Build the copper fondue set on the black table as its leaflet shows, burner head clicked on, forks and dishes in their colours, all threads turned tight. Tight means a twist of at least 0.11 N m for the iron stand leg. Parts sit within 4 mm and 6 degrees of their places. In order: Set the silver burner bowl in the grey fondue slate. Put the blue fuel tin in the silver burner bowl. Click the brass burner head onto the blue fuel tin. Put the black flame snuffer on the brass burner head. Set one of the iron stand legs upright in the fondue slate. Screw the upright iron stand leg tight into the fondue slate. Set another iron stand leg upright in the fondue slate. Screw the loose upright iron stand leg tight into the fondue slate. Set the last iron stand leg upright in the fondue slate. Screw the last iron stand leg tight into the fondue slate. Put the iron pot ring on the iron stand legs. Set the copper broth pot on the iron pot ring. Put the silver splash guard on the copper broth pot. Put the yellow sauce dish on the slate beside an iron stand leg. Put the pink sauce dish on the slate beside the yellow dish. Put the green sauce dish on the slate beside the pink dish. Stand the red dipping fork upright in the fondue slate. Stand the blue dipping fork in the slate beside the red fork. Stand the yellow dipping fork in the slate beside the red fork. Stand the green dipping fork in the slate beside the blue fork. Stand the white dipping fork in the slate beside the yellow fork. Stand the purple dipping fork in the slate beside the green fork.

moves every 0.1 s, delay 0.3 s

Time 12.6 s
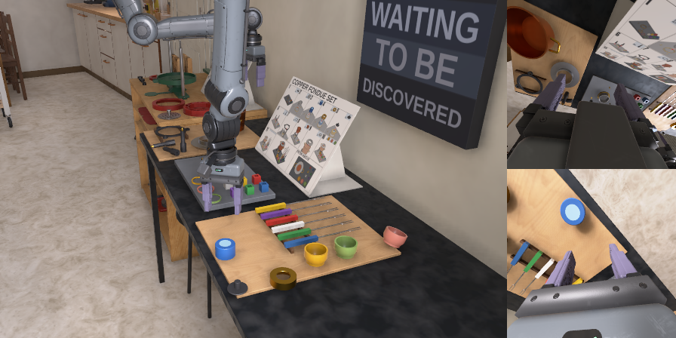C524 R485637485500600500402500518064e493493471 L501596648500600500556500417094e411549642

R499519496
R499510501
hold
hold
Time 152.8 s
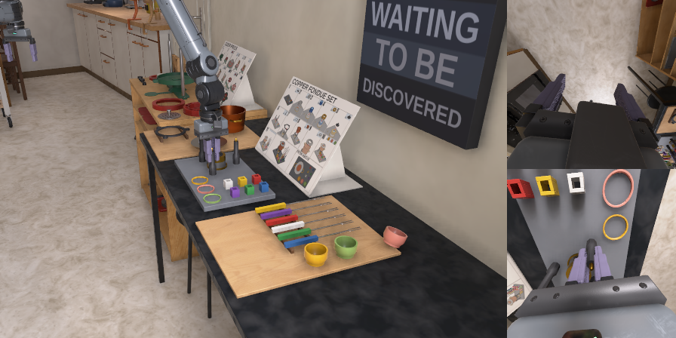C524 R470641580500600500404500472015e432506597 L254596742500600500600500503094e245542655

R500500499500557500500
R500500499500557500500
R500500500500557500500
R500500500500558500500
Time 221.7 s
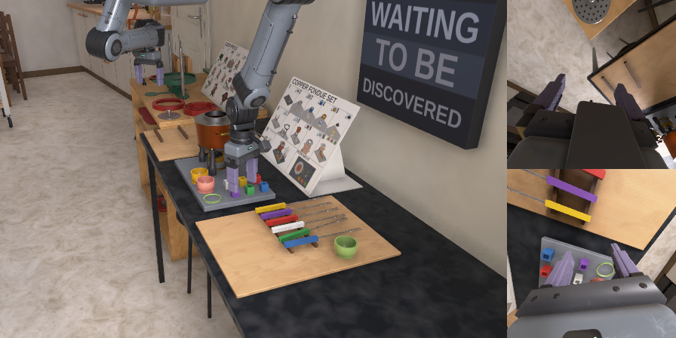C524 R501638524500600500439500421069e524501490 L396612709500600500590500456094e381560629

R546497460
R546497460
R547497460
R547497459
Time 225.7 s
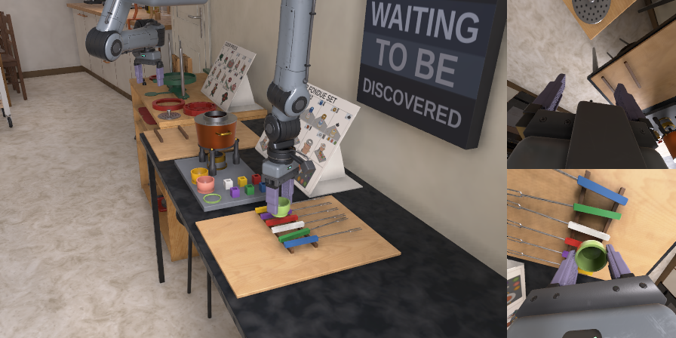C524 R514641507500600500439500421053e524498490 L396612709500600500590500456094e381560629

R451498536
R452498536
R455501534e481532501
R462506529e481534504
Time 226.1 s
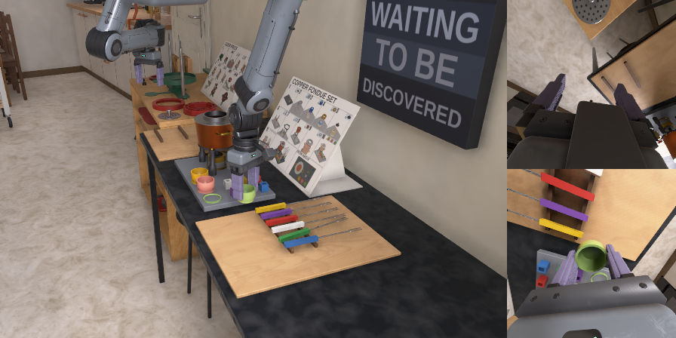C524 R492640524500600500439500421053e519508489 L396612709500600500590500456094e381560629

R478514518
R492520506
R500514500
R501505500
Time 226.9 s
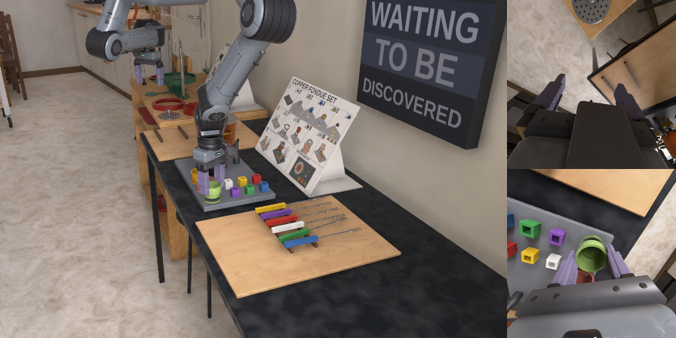C524 R473647538500600500439500421053e510524491 L396612709500600500590500456094e381560629

R500512500
R500509500
hold
R500501500
hold
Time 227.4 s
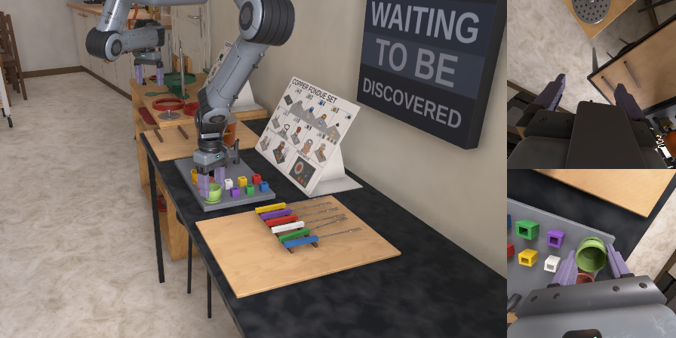C524 R474650538500600500439500421053e509526491 L396612709500600500590500456094e381560629

hold
R500501500500500500513
hold
hold
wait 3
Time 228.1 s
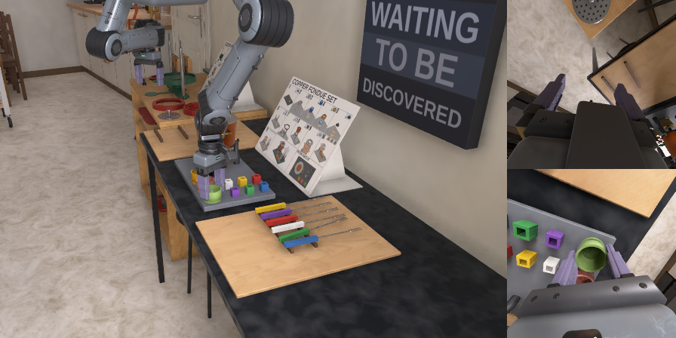C524 R474650538500600500439500421061e509526491 L396612709500600500590500456094e381560629

R499493500501499501500
R499480500501496502500
R509475495501490504460
R526478486502483509460
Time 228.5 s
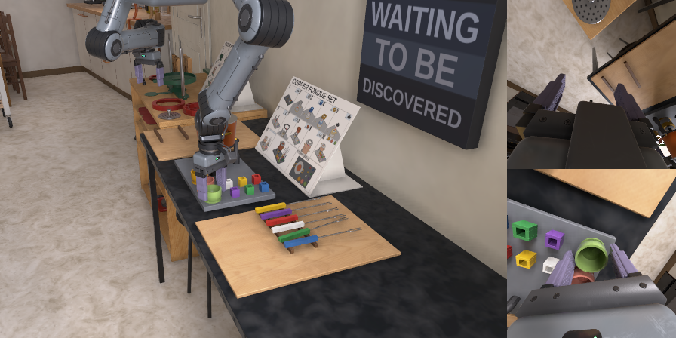C524 R473649538499600501439500420066e509525491 L396612709500600500590500456094e381560629

R539485478502477513460
R546490472502474516500
R547493469501473517464
R549493468501473517500
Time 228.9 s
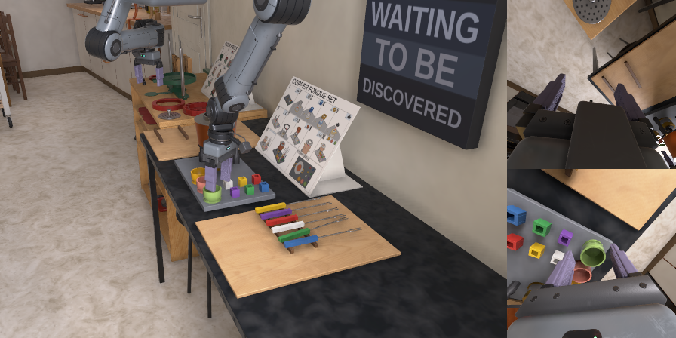C524 R483640533487599502461496408059e520511490 L397612709500600500590500456094e381560629

R550493469501472517500
R551494469501472516500
R547496471501474515500
R543500473501477514500
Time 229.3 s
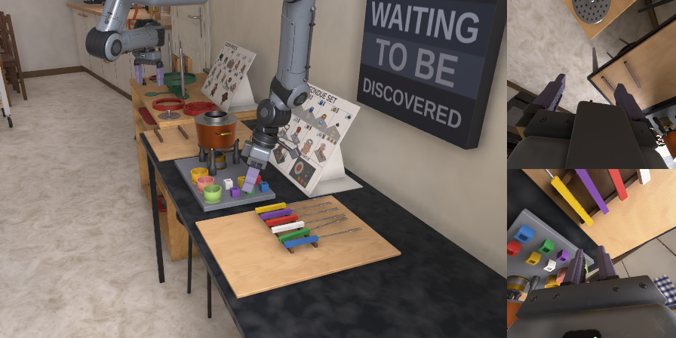C524 R504637519464593493503494400023e526504492 L396612709500600500590500456094e381560629

R531507481500483511500
R514517492500491506500
R503518498
R500510499
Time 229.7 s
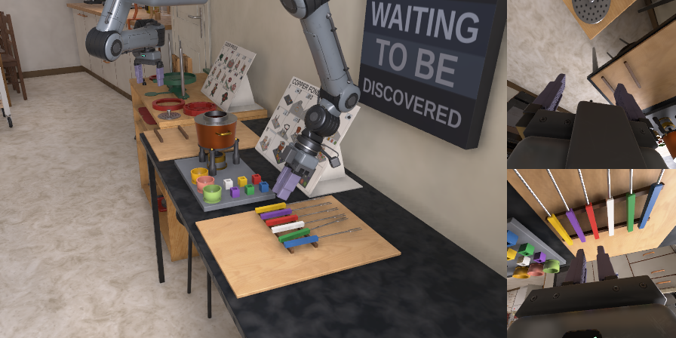C524 R522637508451585480536500407023e529514498 L397612709500600500590500456094e381560629

hold
hold
hold
hold
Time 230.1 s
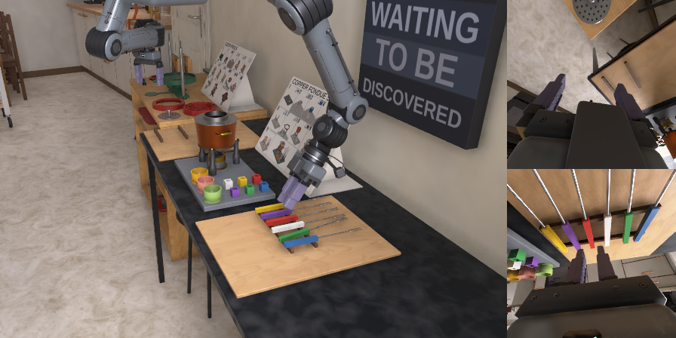C524 R523641507450584479539500408023e529519500 L396612709500600500590500456094e381560629

hold
R499510500
R498519500
R497520500500501500500
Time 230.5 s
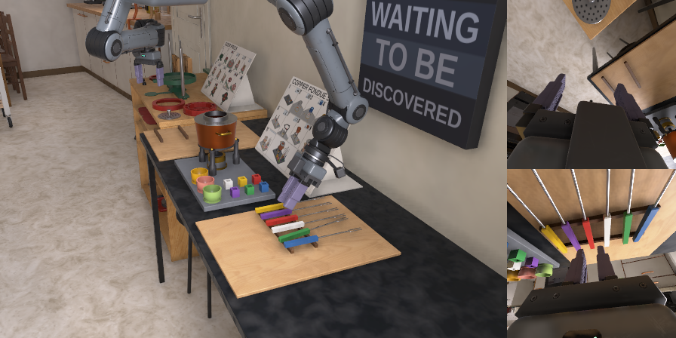C524 R523641507450584479539500408023e529519500 L396612709500600500590500456094e381560629

R499518499
R499516499
R499514500500500499483
R499509500
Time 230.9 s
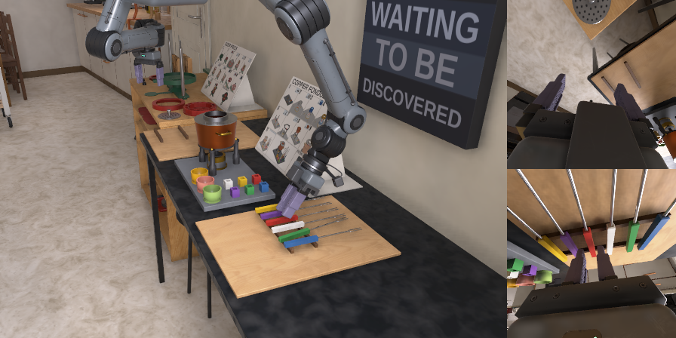C524 R522650507449584479538500408023e528526504 L396612709500600500590500456094e381560629

hold
hold
hold
hold
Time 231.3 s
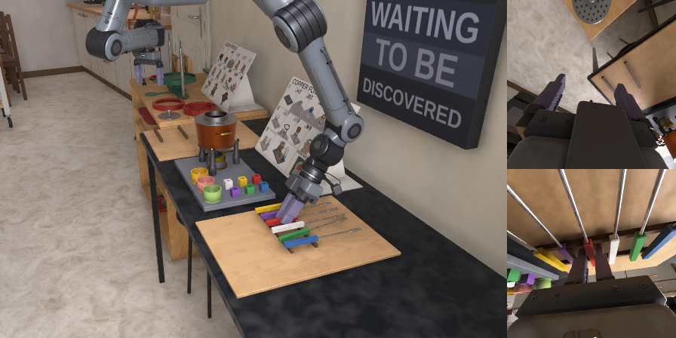C524 R522654507450584480538500408010e528530506 L396612709500600500590500456094e381560629

R500497500
R501485501501500497500
R501474504504500492500
R497476517508501483500
R491483534512502477500
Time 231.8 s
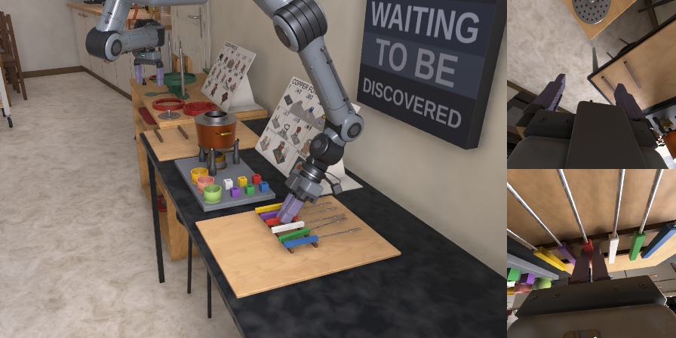C524 R522651507452585480538500408010e528526503 L396612710500600500590500456094e381560629

R487487545514502474500
R488489548515502473500
R489488547515502473500
R489488543514502474500
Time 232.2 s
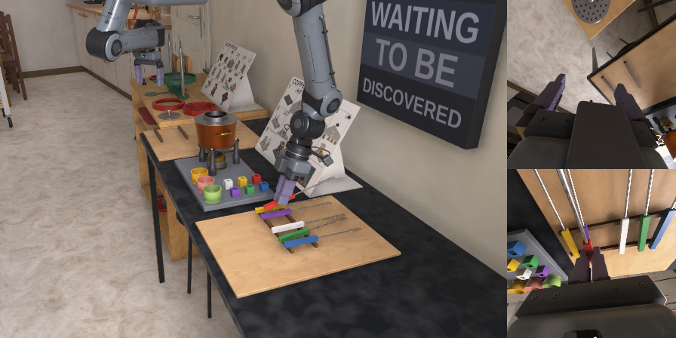C524 R519642520481598494537502407010e526506493 L396612709500600500590500456094e381560629

R490489540513503475500
R490489539512502476500
R489488540512502475500e460545494
R489487540513502474500e446553496
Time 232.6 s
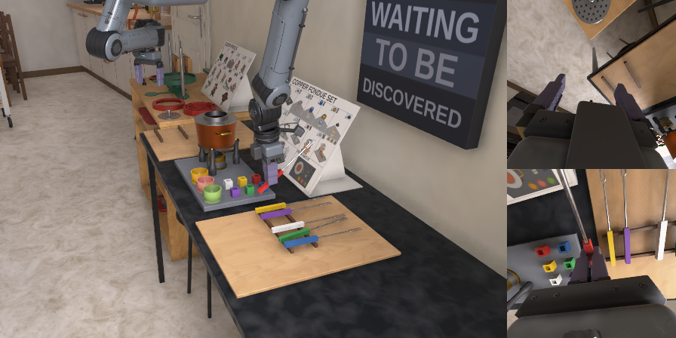C524 R514637539519597515536507407010e522506490 L396612709500600500590500456094e381560629

R488487540513503472500
R488488542513503470500
R490501530509502478500
R495517514504501490500
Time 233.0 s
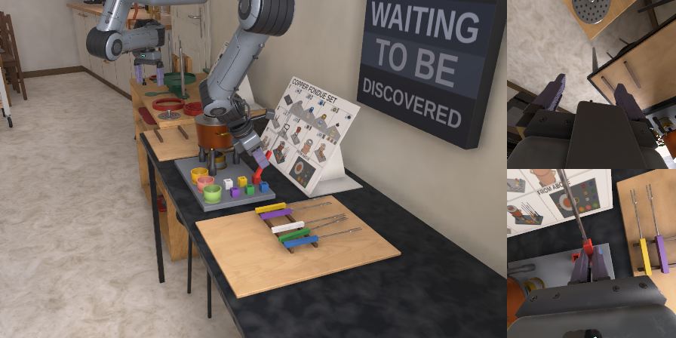C524 R510631557553579531536512408010e502527489 L396613709500600500590500456094e381560629

R500515504501500497500
R501506501
hold
hold
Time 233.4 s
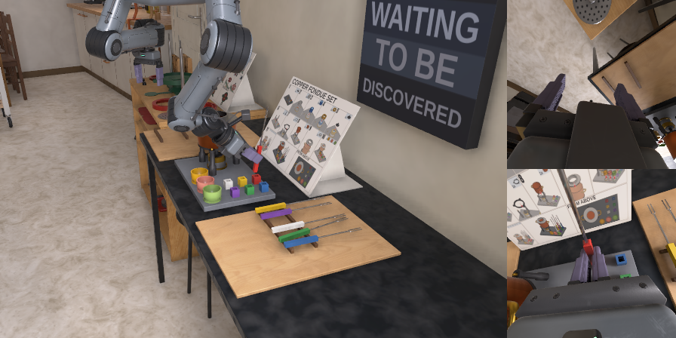C524 R507635565568564536537512408010e488541495 L396612709500600500590500456094e381560629

hold
R500504500500499499500
R500508499
R502507499
R504503498499500499500
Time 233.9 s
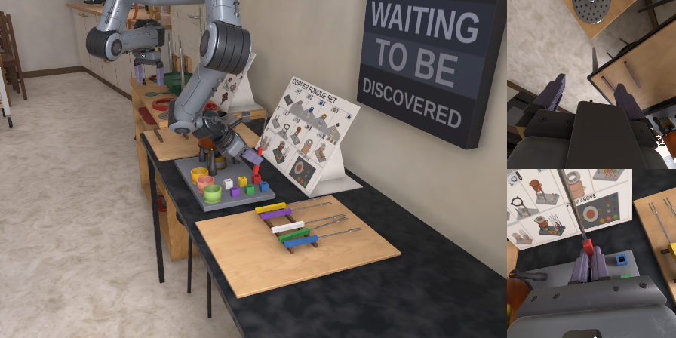C524 R507635565568564536537512408010e487541496 L396612709500600500590500456094e381560629

R502504499497500495500
R498506501496500491500e477514510
R496506501495501489500e469515512
R496507501496501490500e469513512
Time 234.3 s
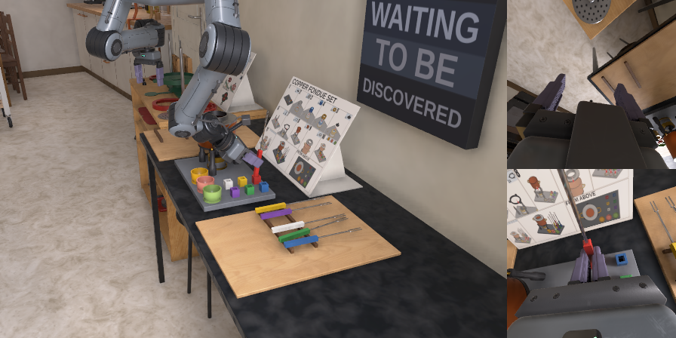C524 R508637565569563537538511408010e486543497 L396612709500600500590500456094e381560629

R497510501497500495500e477509509
R498511500e487505506
R500507499500500500500
hold
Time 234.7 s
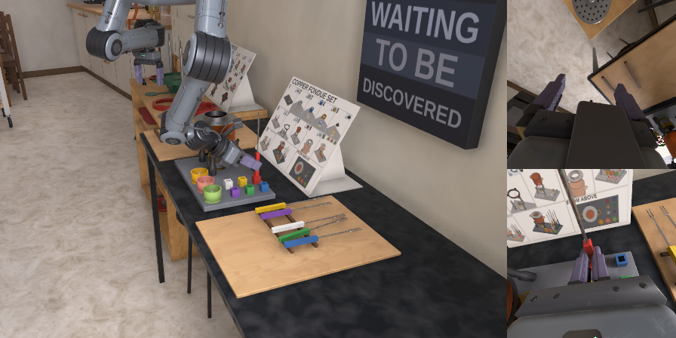C524 R506640566578554532538500408010e474548502 L396612709500600500590500456094e381560629

hold
hold
hold
R500502500499500500512
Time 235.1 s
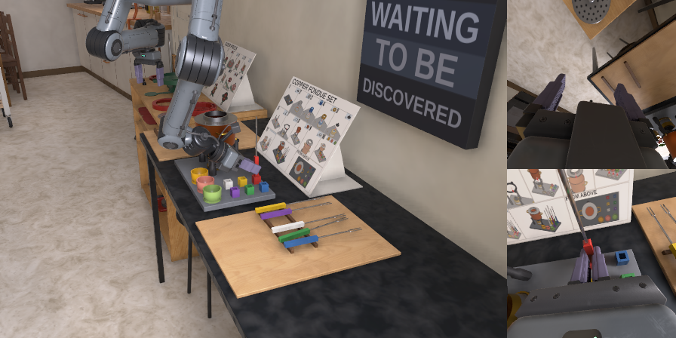C524 R506643566578553532538500408010e472549502 L396612709500600500590500456094e381560629

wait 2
R500502500500500501500
hold
R500499500
R494495496499500502500
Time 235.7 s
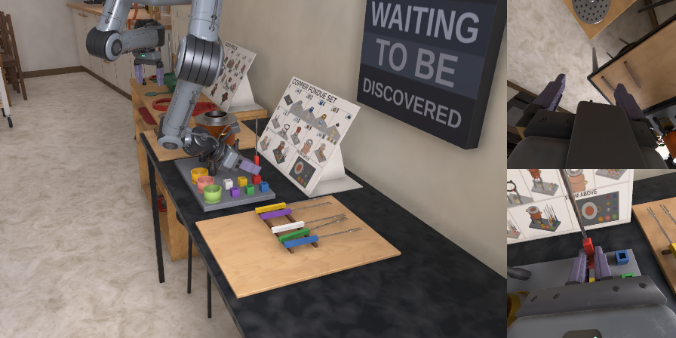C524 R506643566578554532538499408022e472549503 L396612709500600500590500456094e381560629

R483489489498500504500
R488489475496500511500e511473474
R507495458492500521500
R523498446489499527500
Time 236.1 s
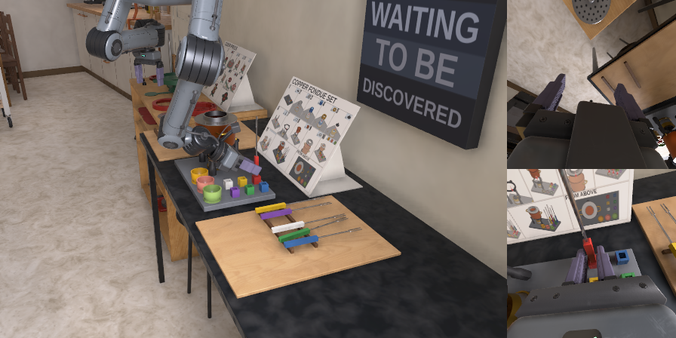C524 R504641564577556532538500408022e472546500 L396612709500600500590500456094e381560629

R527498444488499528500e575434474
R524499446488500528500e574432488
R521499448489500528500e574435503
R523498447489500528500
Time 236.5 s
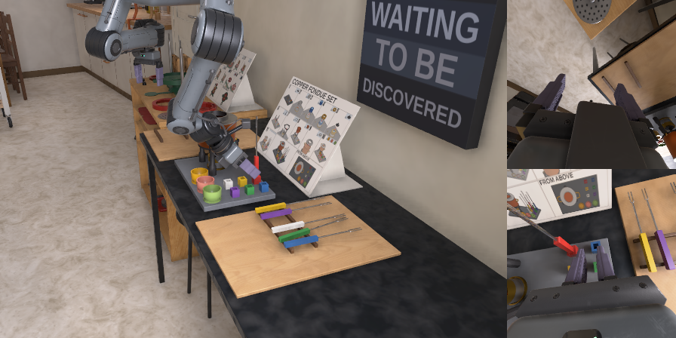C524 R508639545554581523539500408022e496523486 L397613709500600500590500456094e381560629

R525497444488500528500
R524496442487500529500
R522495442487500529500
R523493444487500527500
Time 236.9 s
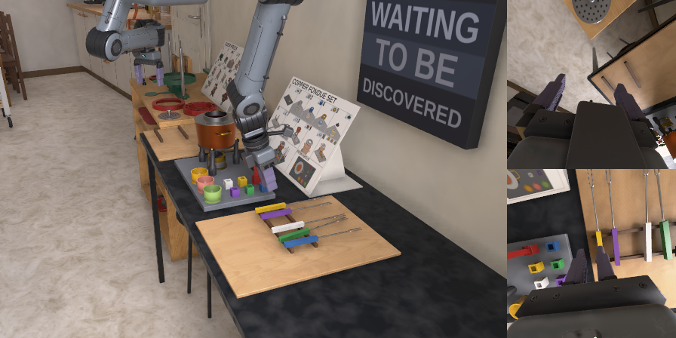C524 R517639522517598508539501408022e523498489 L397612709500600500590500456094e381560629

R521493450488501525500
R517496458490501522500
R514498465492501519500
R511501471494501517500
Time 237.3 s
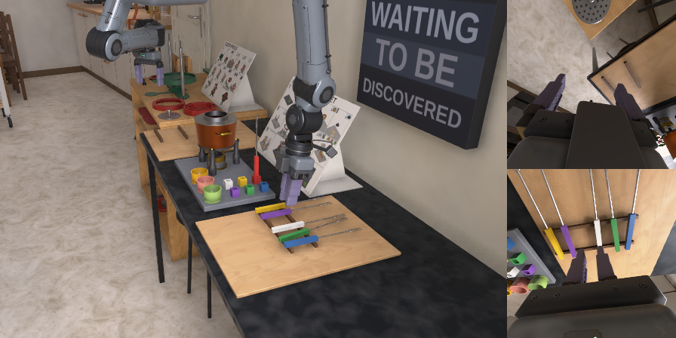C524 R527636497477597489540500408022e526499491 L396612709500600500590500456094e381560629

R506512484496501511500
R501521496498500505500
R499516500
hold
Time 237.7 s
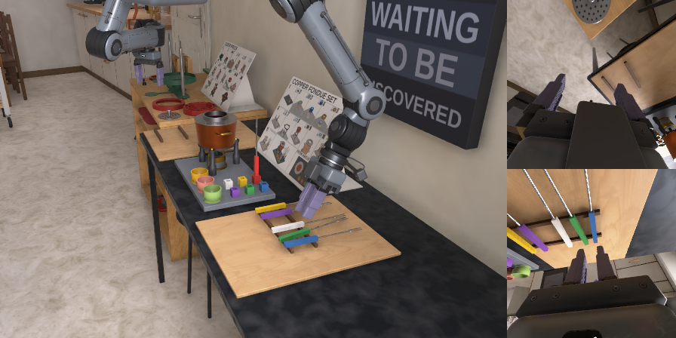C524 R533636483452586480539500408022e524520497 L396612709500600500590500456094e381560629

hold
hold
hold
hold
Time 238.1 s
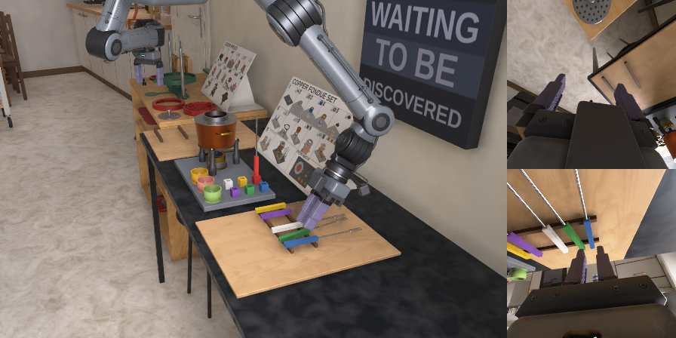C524 R533641482450584479539500408022e524525500 L396612709500600500590500456094e381560629

R500502500
R499510500500501500500
R498518500500502500500
R498520501500502500500
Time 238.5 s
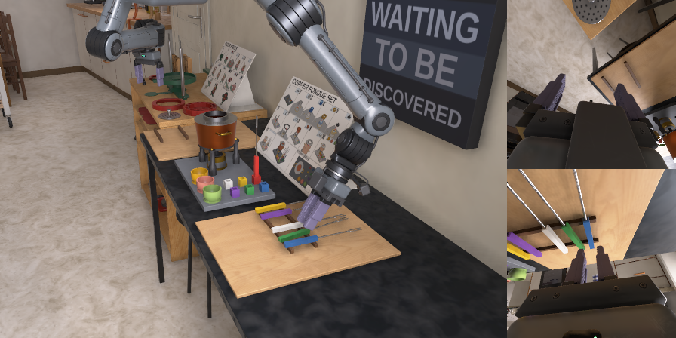C524 R533641482450584479539500408022e524525500 L396612709500600500590500456094e381560629

R499518500
R499517500
R499515500500500500484
R499509500
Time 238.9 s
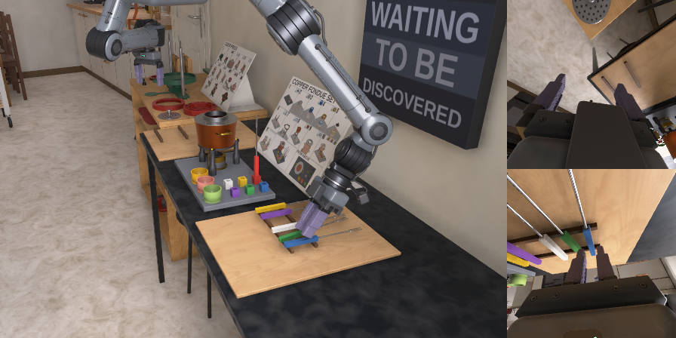C524 R533649482449584480536500407022e524533506 L396612709500600500590500456094e381560629

hold
hold
hold
hold
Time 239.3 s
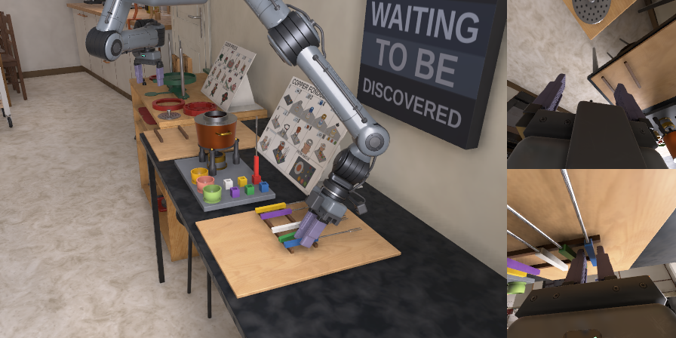C524 R532654482449584481536500407022e525538511 L396612709500600500590500456094e381560629

R500498500
R501488499501501498500
R501478500502501495500
R498479508504500491500
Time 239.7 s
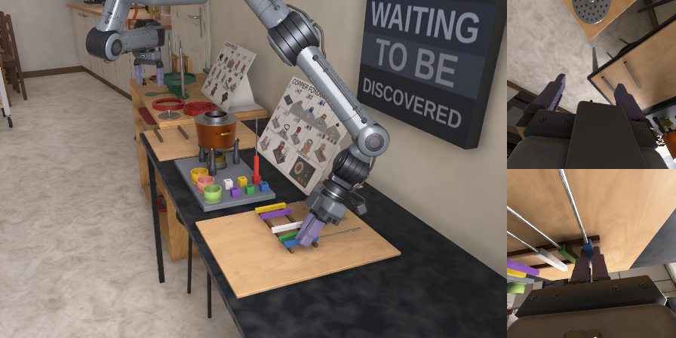C524 R532654482449584481536500407010e525537510 L396612709500600500590500456094e381560629

R495486520506501488500
R493490527507501486500e501449476
R492490530508501485500e508447485
R490490537510501481500e513448493
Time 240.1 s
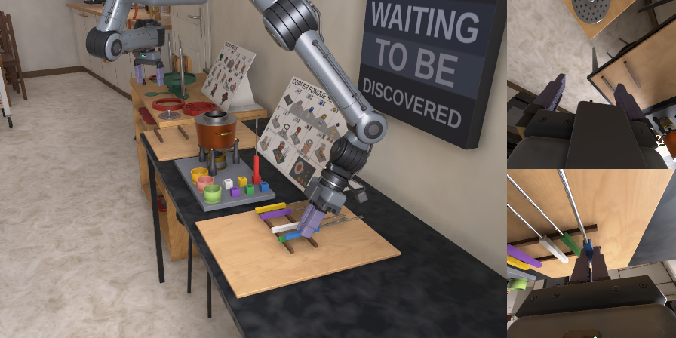C524 R532646484458589484536500407010e520520494 L397613709500600500590500456094e381560629

R486491546512501477500
R483490552514502475500
R483489554515502474500
R485487555515502472500
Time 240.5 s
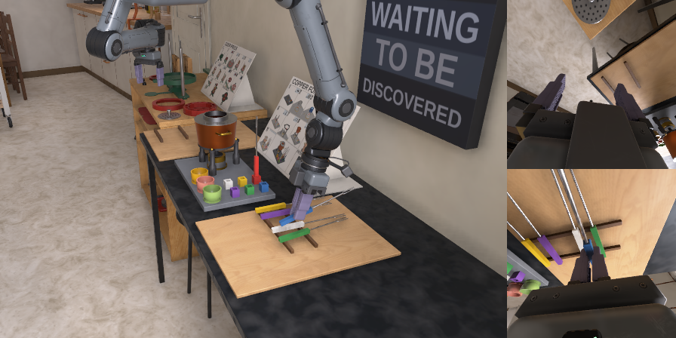C524 R528642499483598495536502407010e525498490 L397613709500600500590500456094e381560629

R485486556515502471500
R483485556514502470500
R483484554514502470500
R484486549513502471500e426555493
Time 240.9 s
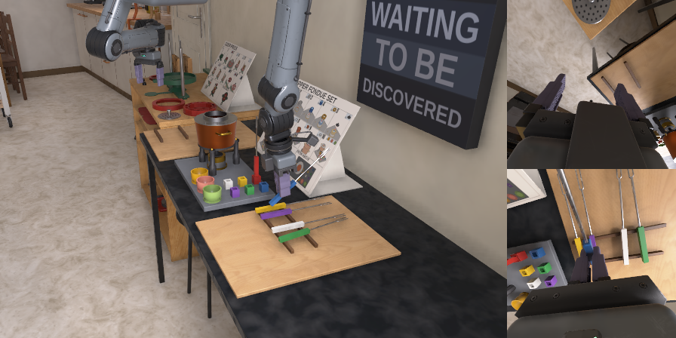C524 R521637523523596517535508407010e520501488 L397612709500600500590500456094e381560629

R486491545512502473500
R490503531508502482500
R496515515503501492500
R500515503
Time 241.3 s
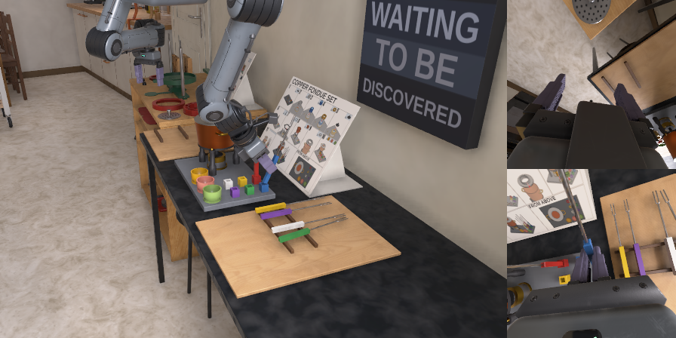C524 R514630546560573533537512408010e491523485 L396612709500600500590500456094e381560629

R500507500
hold
hold
R500500500
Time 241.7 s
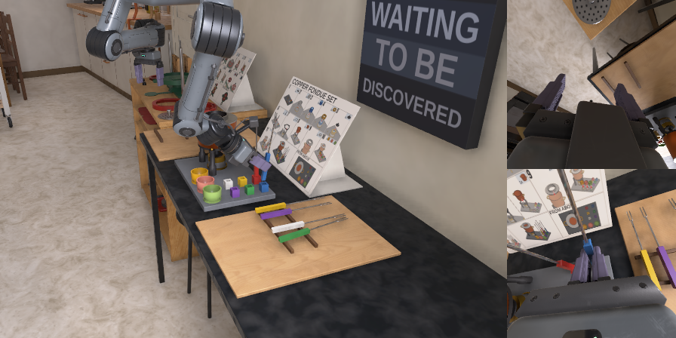C524 R513635552568564536537512408010e484531488 L397612709500600500590500456094e381560629

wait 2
R500500499
R501500498500500499500
R501504499
R500507500
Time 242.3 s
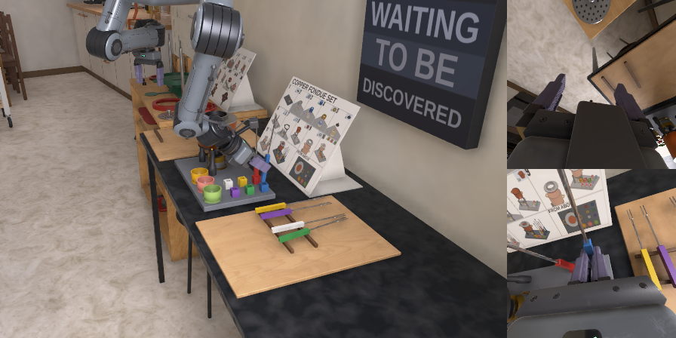C524 R512635552568564536537512408010e484531488 L396612709500600500590500456094e381560629

R502506499
R504503498500500499500
R502504499498500495500
R498504500496500491500
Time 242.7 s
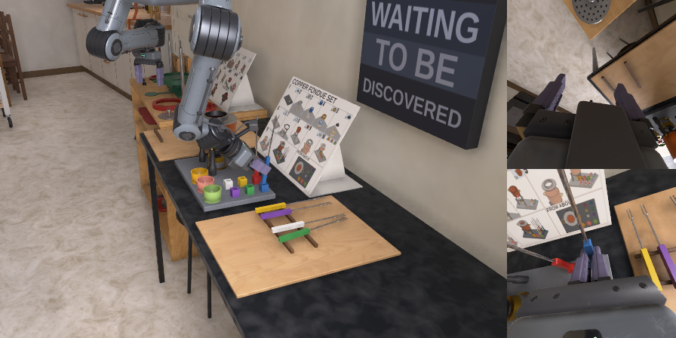C524 R513637552569563536537512408010e483532489 L396612709500600500590500456094e381560629

R496505501495500490500
R496508501495500491500
R497510500497500494500
R499511499
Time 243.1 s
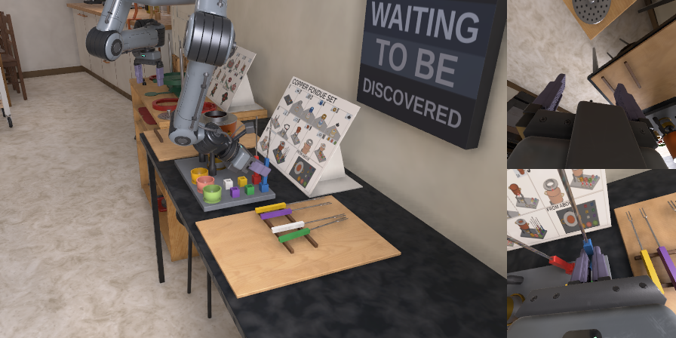C524 R512639552575557534539504408010e477537492 L396612709500600500590500456094e381560629

R500507499
hold
hold
hold
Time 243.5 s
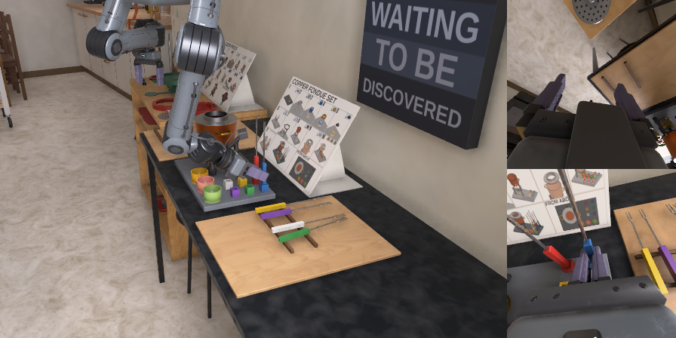C524 R511642552578553533539500408010e473542496 L396612709500600500590500456094e381560629

hold
R500501499499501500512
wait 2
R500501499500500501500
hold
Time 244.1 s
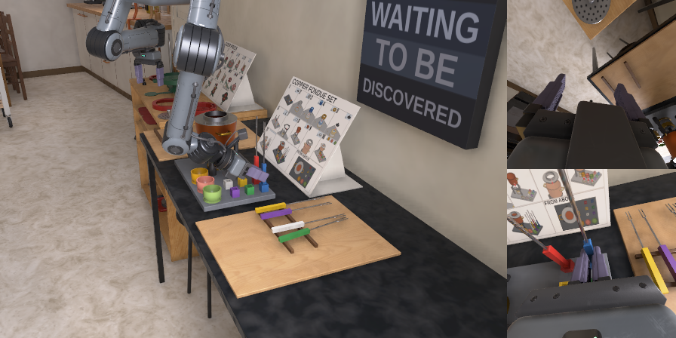C524 R511642552578553532538500408010e472542496 L396612709500600500590500456094e381560629

hold
R493497498498500504500
R481492492495500512500
R479490481492500521500
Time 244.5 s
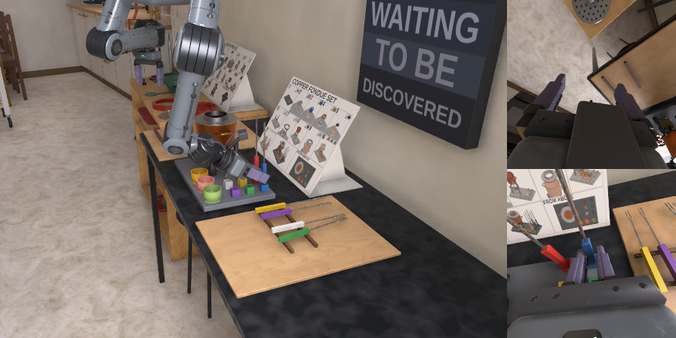C524 R511643552578554532538500408022e473542496 L396612709500600500590500456094e381560629

R489493473489499528500
R499495471487499531500
R503495471487499532500
R503496473488500531500e579448505
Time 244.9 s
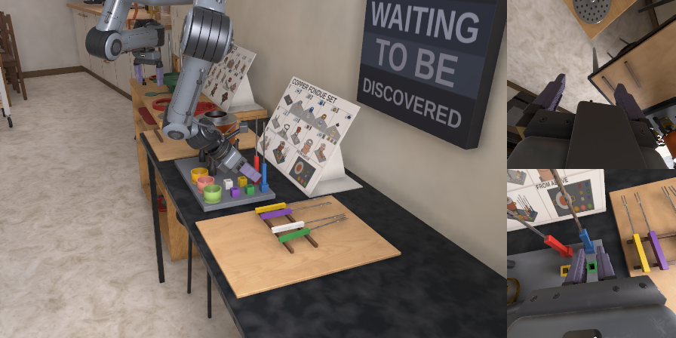C524 R504640544558577525538500408022e485528486 L396612709500600500590500456094e381560629

R505496475488500527500e566457513
R506496478489500525500
R507497482490500524500
R511497486490500523500
